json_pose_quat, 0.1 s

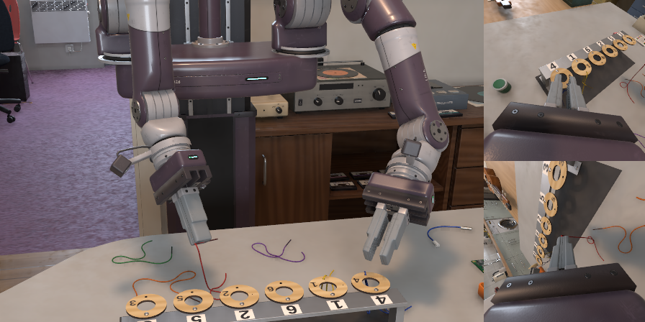R 541 -95 896, 65 23 -72, -57 -48 -67, 0. L 622 156 888, 62 -56 -55, -67 -74 0, 14. Base. Camera 1310 -164 1303, -92 16 -35, 17 98 0
{"right": {"position": [0.541, -0.095, 0.896], "rotation": [0.272, -0.821, 0.432, -0.255], "gripper": 0.000}, "left": {"position": [0.622, 0.156, 0.888], "rotation": [0.169, 0.820, -0.317, 0.445], "gripper": 0.014}, "base": [0.000, 0.000, 0.000]}

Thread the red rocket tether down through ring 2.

{"right": {"position": [0.555, -0.097, 0.900], "rotation": [0.295, -0.852, 0.294, -0.316]}, "left": {"position": [0.621, 0.152, 0.888], "rotation": [0.171, 0.822, -0.314, 0.444]}}
